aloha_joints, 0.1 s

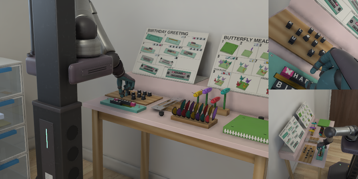R joints -47 69 -33 133 -7 -49 50, 405 54 60, 2 1 -100, 100 -3 2, 9, tips 15 30 124, 15 64 125, 7 44 71, -10 41 64, -22 40 56. Torso joints 770. Base. Camera -1005 -1055 589, 77 57 -27, 60 -80 2
[-0.822, 1.201, -0.576, 2.318, -0.129, -0.853, 0.881, 0.09, 0.015, 0.030, 0.124, 0.015, 0.064, 0.125, 0.007, 0.044, 0.071, -0.010, 0.041, 0.064, -0.022, 0.040, 0.056, 0.770, 0.000, 0.000, 0.000]

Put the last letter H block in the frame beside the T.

[-0.735, 1.166, -0.611, 2.158, -0.250, -0.698, 0.915, 0.09, 0.015, 0.030, 0.124, 0.015, 0.064, 0.125, 0.006, 0.043, 0.072, -0.010, 0.041, 0.065, -0.022, 0.040, 0.058, 0.770, 0.000, 0.000, 0.000]
